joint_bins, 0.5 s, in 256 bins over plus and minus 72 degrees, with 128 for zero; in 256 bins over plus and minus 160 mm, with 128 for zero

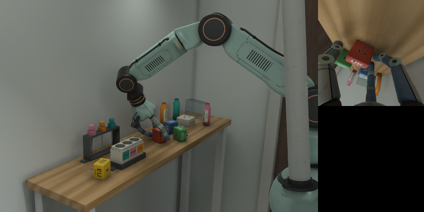R joints -29 42 77 -31 73 47, 492 168 33, -3 -50 -87, 100 -5 0, 55, tips 0 -79 147, 12 7 147, -12 7 147. Torso joints 229. Camera -473 1055 480, 70 -66 -25, -68 -73 3

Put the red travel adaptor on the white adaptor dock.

128 128 128 128 128 128 77 128 144 130 128 128 128 128 128 128 128
